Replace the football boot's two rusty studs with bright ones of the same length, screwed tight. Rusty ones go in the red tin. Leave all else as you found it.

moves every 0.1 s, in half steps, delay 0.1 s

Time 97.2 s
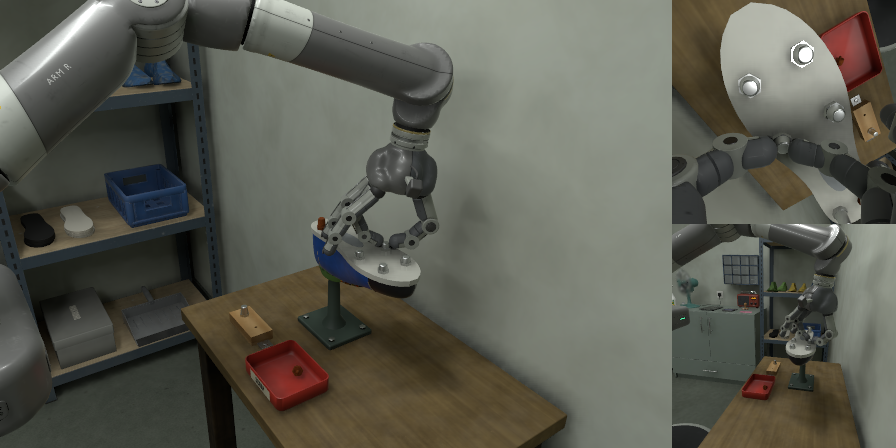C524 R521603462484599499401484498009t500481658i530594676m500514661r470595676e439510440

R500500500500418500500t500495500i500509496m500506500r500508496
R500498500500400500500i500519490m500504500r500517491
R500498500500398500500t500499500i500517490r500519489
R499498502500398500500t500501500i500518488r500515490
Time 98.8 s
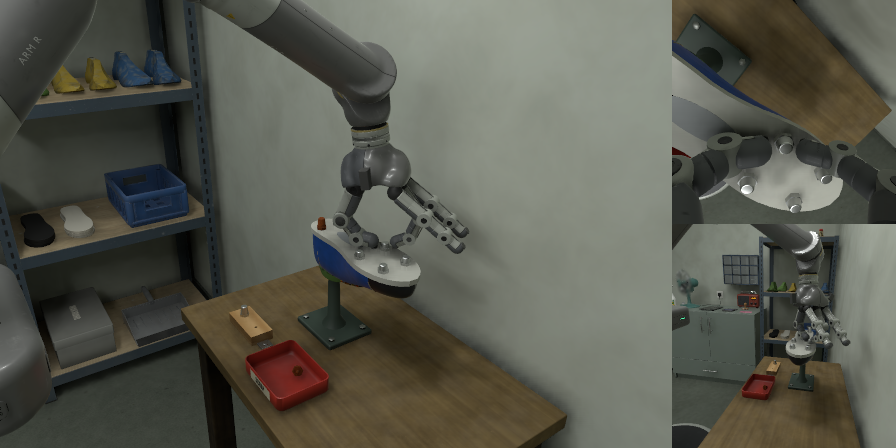C524 R521603461516599496596483478019t500478658i530624657m500520661r470625657e435489419

hold
hold
hold
R501498498t500504500m500495500
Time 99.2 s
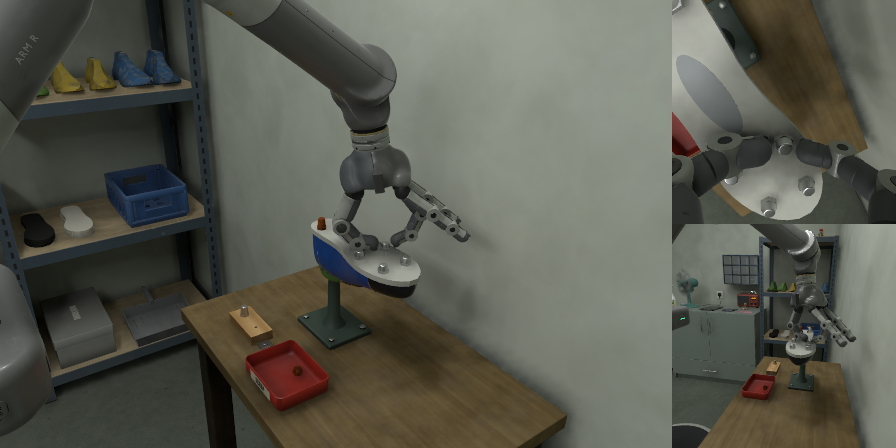C524 R521603462516599501599484503019t500478658i530624657m500520661r470625657e437487415

Rt500505500m500494500
Rt500505500
Rt500504500m500494500
Rt500504500m500499499
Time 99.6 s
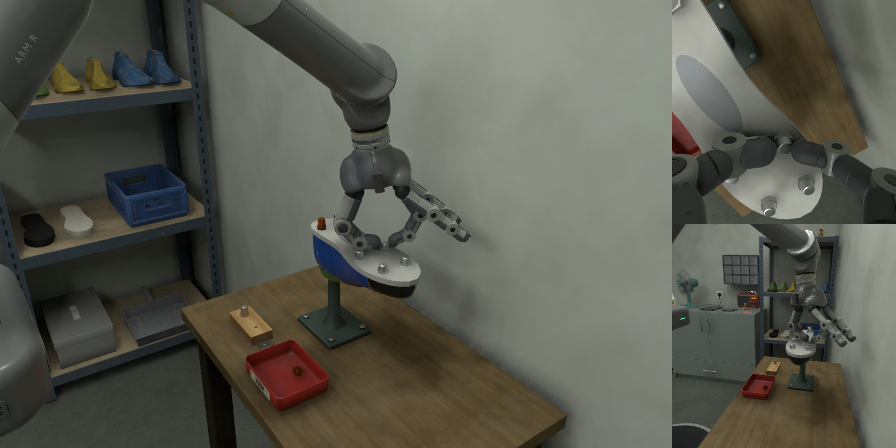C524 R521603461516599501599484502010t500482658i530624657m500515661r470625657e437487415

Rt500502498m500494496
Rt500508494i500495504m500483489r500497503
R500502500500508500500t500514489i500493506m500474482r500493506
R500502500500542500500t500517489i500492506m500472481r500492507
R498502499498580499500i500492506m500471481r500492506
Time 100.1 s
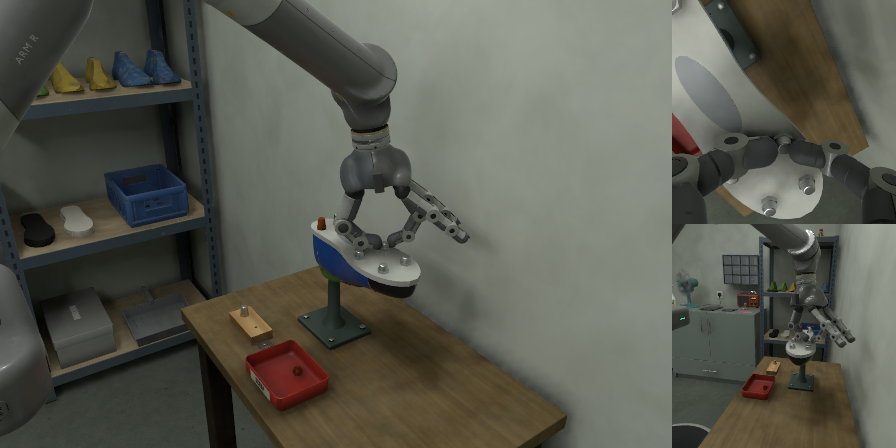C524 R521603461516599500599484496008t500483658i530619662m500514660r470620661e436488417

R500502500498602499500t500518488i500492506r500492506
R500502500500610500500i500492505m500471480r500492506
R501504498500612500500i500492505r500492505
R501504498498612499500i500492505
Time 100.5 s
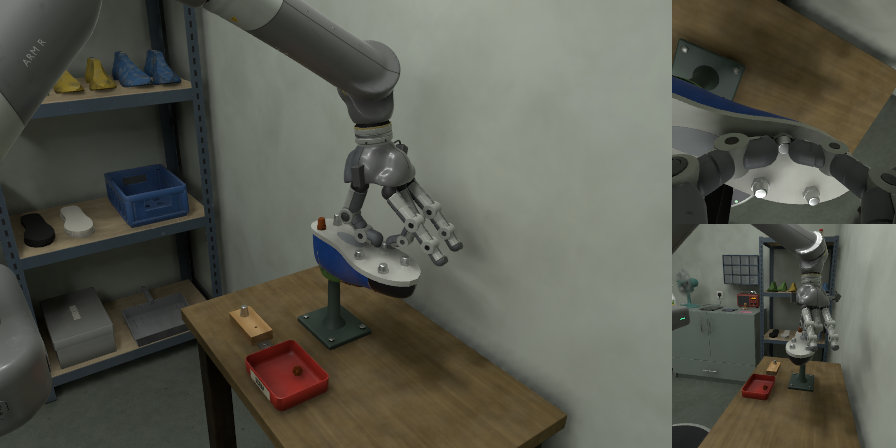C524 R521603462512599490575484435008t500483658i530610668m500514661r470612667e435492426

R499504498498612499500i500492505
R499504498498612499500i500492504r500495503
R499504498498612499500r500494503
R499504498498612499500i500496502
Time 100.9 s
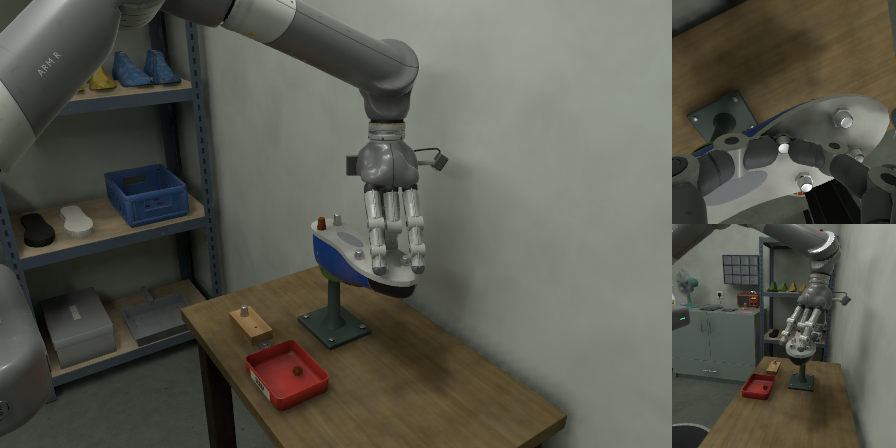C524 R521603462500599484500484401008t500483658i530600674m500514661r470605672e436501434

R499504498500612500500i500496502r500496502
R499504498500612500500i500497501r500496502e514520508
R499504498500612500500
R497504497499608502500
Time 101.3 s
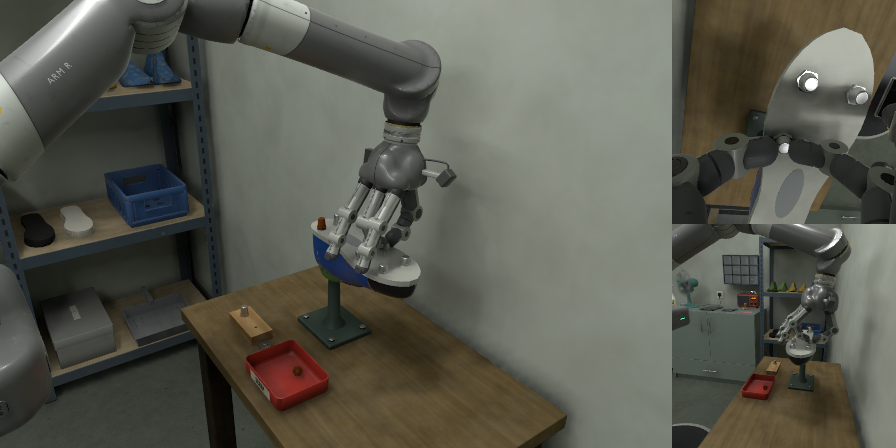C524 R521603462488599490425484435008t500483658i530595676m500514661r470598675e439508438

R497504497499574502500
hold
hold
R496504499498500501500
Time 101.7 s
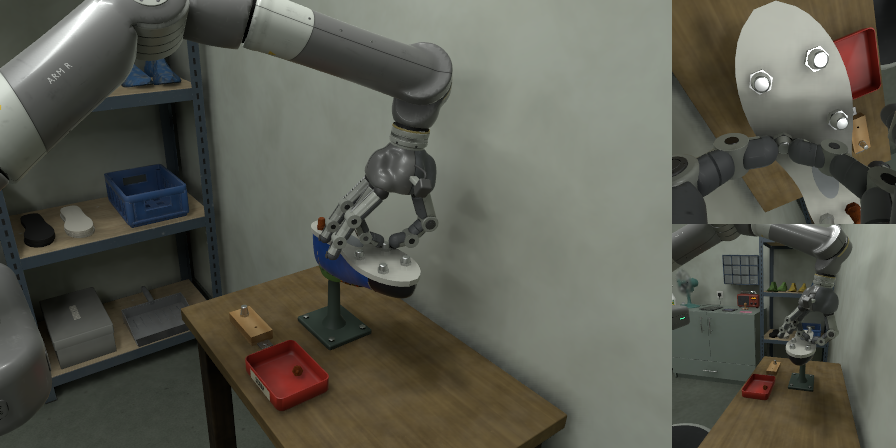C524 R521603462484599498403484483008t500483658i530595676m500514661r470597676e440509439

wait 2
Rt500516490m500475484r500499500
Rt500507496m500489494
Rt500499500m500501500r500501500
R497504497500494500500t500498500m500502500r500501500
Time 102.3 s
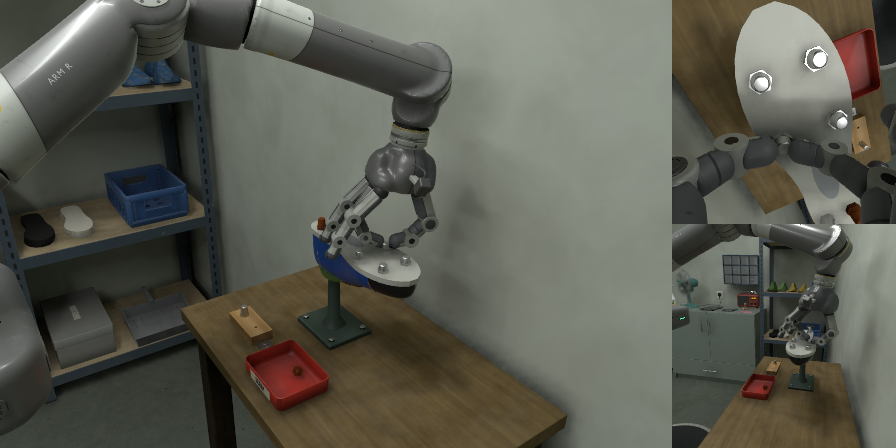C524 R521603462484599497403484484008t500482658i530595676m500513661r470596676e440510439

R498502499500456500500t500497500m500504500
R498500499502416501500t500496500m500505500
R500498500502400501500t500496500i500512494m500505500r500511494
R500498500500398500500t500498500i500517491m500503500r500516490
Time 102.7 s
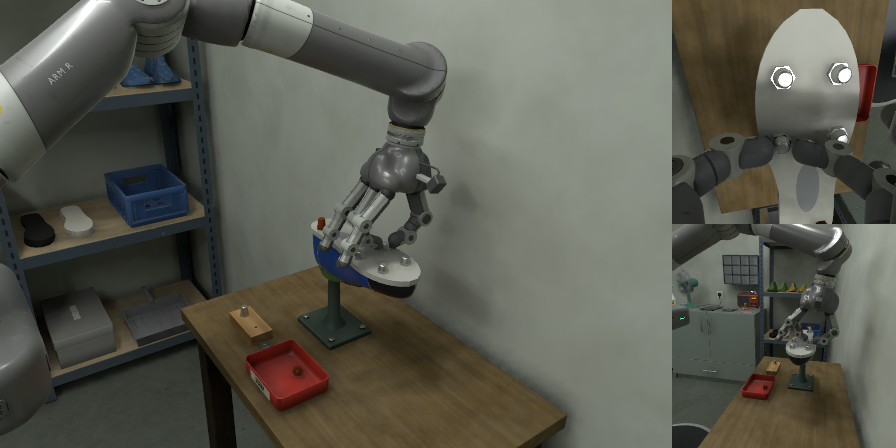C524 R521603461488599490424484437017t500478658i530597675m500519661r470599675e440507437

R498498501498398499500i500517490r500516490
R498500501500398500500t500501500i500516489r500516489
R500500500500398500500i500513490r500513490
R501500498500398500500i500510492
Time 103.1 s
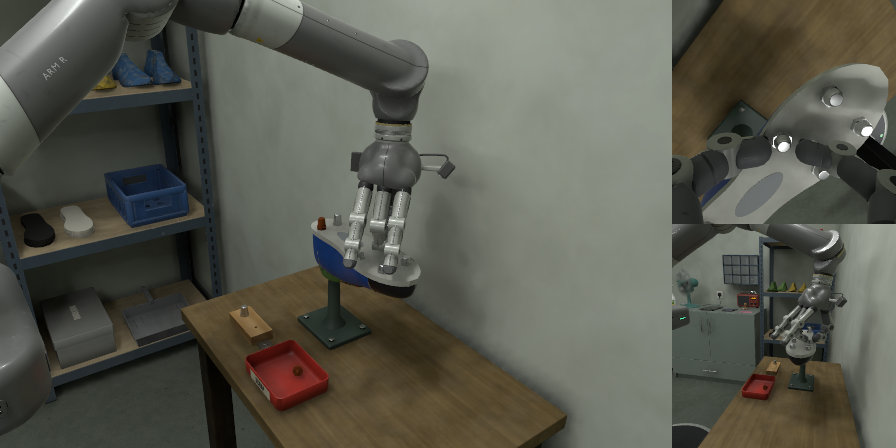C524 R521603461498599484491484402019t500478658i530619662m500520661r470621660e437502434

R498498499500398500500r500503497
R498498499500400500500r500505496
R498500499500400500500
R500500500500400500500i500501499r500503497
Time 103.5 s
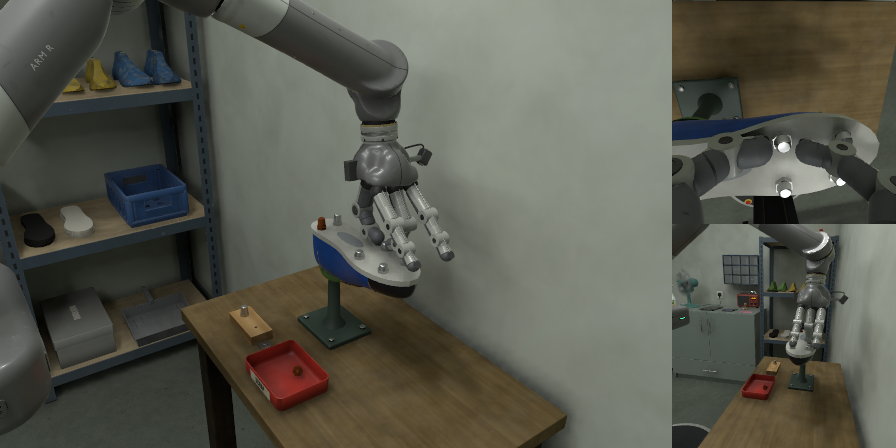C524 R521603461510599487563483424018t500478658i530624657m500520661r470624658e435494428

R501498498500400500500
R498498499502400501500
R498500499502400501500
R501502498502406501500
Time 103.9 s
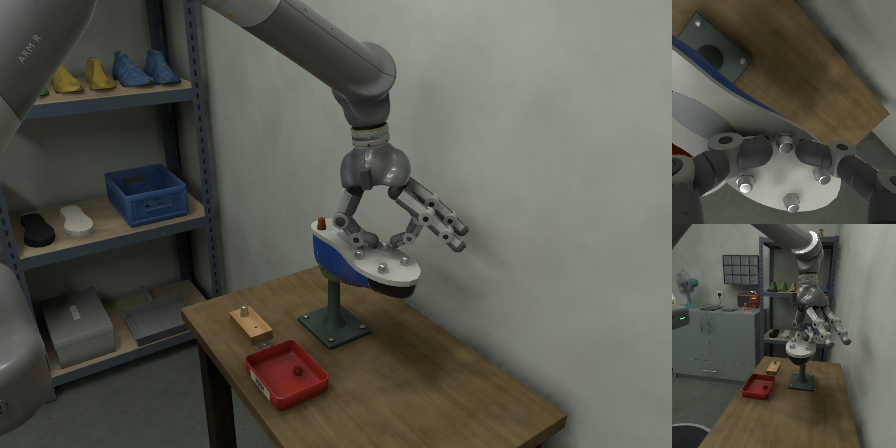C524 R521603462516599496597484481018t500478658i530625657m500520661r470624657e435489420

R501500498500442500500
R500500500500480500500
R499500502
hold
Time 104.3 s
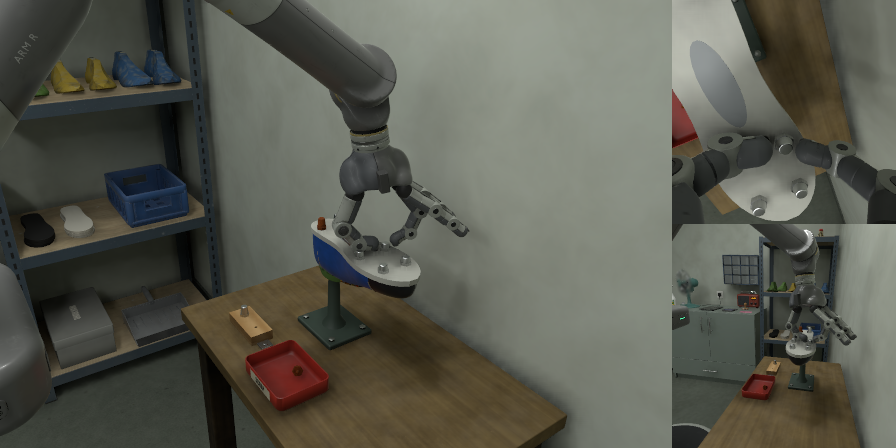C524 R521603462516599502597483517018t500478658i530625657m500520661r470624657e437486413

hold
hold
Rt500505500m500494500
R500500500502502501500
Rt500505500m500494500
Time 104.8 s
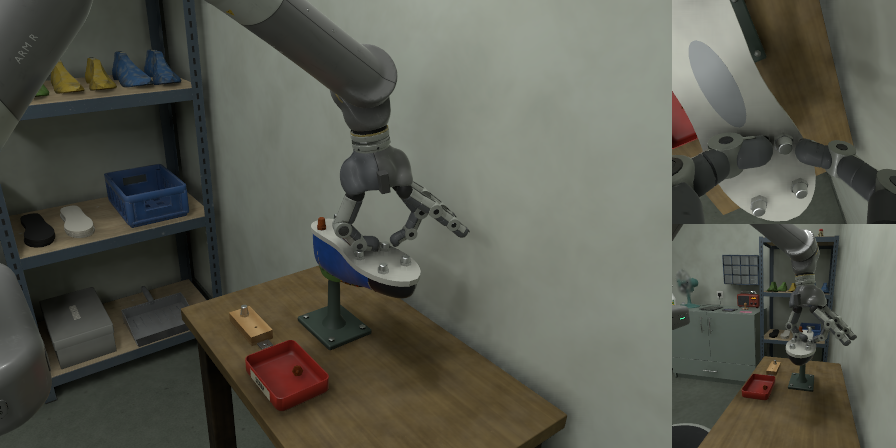C524 R521603462516599503597484516014t500480658i530625657m500517661r470624657e437486413

R498500499500500500500t500504499m500499499
R498500499t500501498i500499501m500494497
Rt500508494i500495504m500483490r500495505
Rt500514490i500493506m500473482r500493506
